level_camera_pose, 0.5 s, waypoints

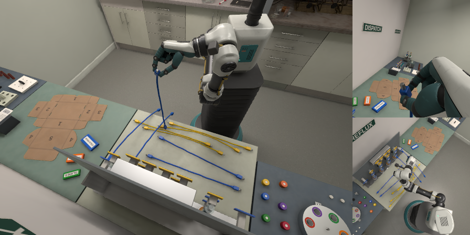R -73 348 439, -62 75 -25, -77 -52 36, 3, tips 19 34 124, 16 58 125, 7 45 62, -11 44 56, -22 42 50. Base. Camera 1679, -3 82 57, 100 4 0
R482587360438575475423448536003t500500500i500500500m500500500r500500500l500500500 B500500500

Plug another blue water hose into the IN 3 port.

R482587360439575476423448536000t499528488i505472486m500500501r500499500 B501500501
